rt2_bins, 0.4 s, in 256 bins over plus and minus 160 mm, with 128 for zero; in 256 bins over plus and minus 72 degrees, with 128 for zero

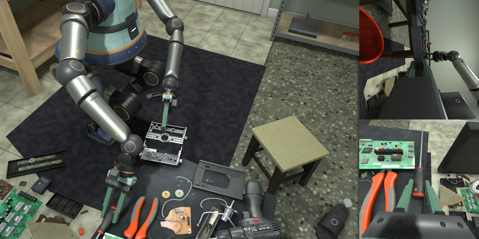R 449 -718 18, 0 -71 -71, -100 0 0, 30. L 441 -317 15, 31 -94 -16, 3 -15 99, 20. Camera 766 -1006 865, -24 64 -73, 92 39 4

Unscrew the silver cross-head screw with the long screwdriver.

0 128 128 127 128 128 128 109 128 128 128 128 128 128 254
